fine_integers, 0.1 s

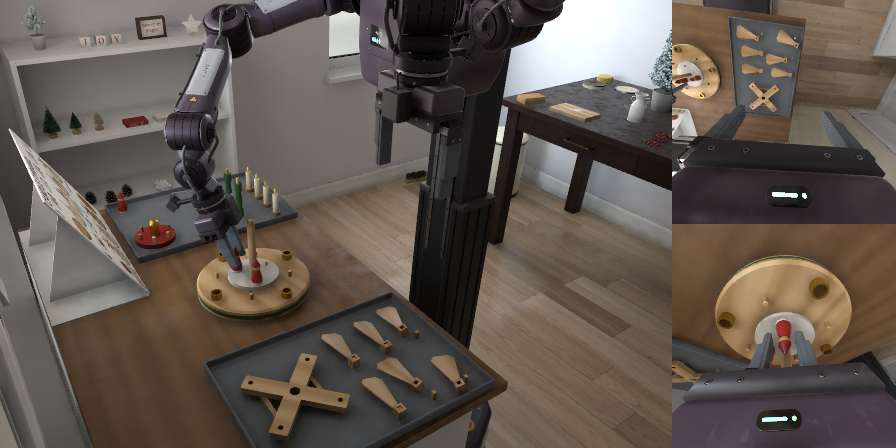R 479 -47 77, -25 23 -94, -70 -71 1, 32. L 414 399 433, 0 0 -100, 0 100 0, 110. Base. Camera 884 911 747, -49 -71 -50, -83 56 2
47913,-4725,7652,-27597,11349,4875,3196,41376,39899,43326,-8,-31396,17,11000,0,0,0

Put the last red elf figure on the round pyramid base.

47903,-4728,8258,-27597,11347,4878,3196,41396,39914,43311,-7,-31408,11,11000,7,-1,0
